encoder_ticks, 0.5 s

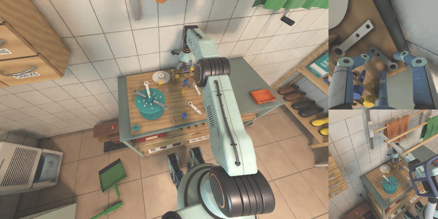R joints 9 57 32 2 76 52, 676 -112 29, 4 -1 -100, 48 -88 3, 54, tips 0 -35 147, 30 18 147, -30 18 147. Torso joints 124. Base. Camera 53 194 596, 48 -12 -87, -25 -97 0
2153,2695,2417,2068,2916,2638,54,0,-35,147,30,18,147,-30,18,147,124,0,0,2048

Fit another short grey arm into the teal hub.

2145,2697,2415,2066,2917,2640,39,0,-29,147,21,13,147,-24,15,147,124,0,0,2048
